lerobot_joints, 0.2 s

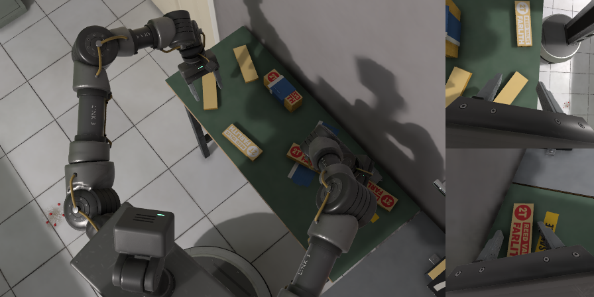R joints 99 -8 -141 67 -79 6 55, 627 -219 20, 20 -61 -76, -95 -30 0, 72. L joints 113 42 -135 81 -54 45 -158, 553 355 91, -15 -39 -91, -94 35 0, 72. Torso joints 613. Base. Camera 123 -219 1400, 22 29 -93, 65 -76 -9
{"right_j1.pos": 99.0, "right_j2.pos": -8.2, "right_j3.pos": -140.6, "right_j4.pos": 66.7, "right_j5.pos": -78.9, "right_j6.pos": 5.6, "right_j7.pos": 54.5, "right_grip.pos": 66, "left_j1.pos": 113.4, "left_j2.pos": 41.9, "left_j3.pos": -135.1, "left_j4.pos": 81.1, "left_j5.pos": -53.8, "left_j6.pos": 44.7, "left_j7.pos": -157.7, "left_grip.pos": 66, "t1.pos": 613.3, "forward.pos": 0.0, "left.pos": 0.0, "turn_left.pos": 0.0}

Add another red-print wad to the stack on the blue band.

{"right_j1.pos": 98.9, "right_j2.pos": -8.3, "right_j3.pos": -140.6, "right_j4.pos": 66.6, "right_j5.pos": -78.9, "right_j6.pos": 5.6, "right_j7.pos": 54.4, "right_grip.pos": 37, "left_j1.pos": 113.4, "left_j2.pos": 41.9, "left_j3.pos": -135.1, "left_j4.pos": 81.1, "left_j5.pos": -53.9, "left_j6.pos": 44.7, "left_j7.pos": -157.7, "left_grip.pos": 66, "t1.pos": 613.3, "forward.pos": 0.1, "left.pos": 0.0, "turn_left.pos": 0.0}
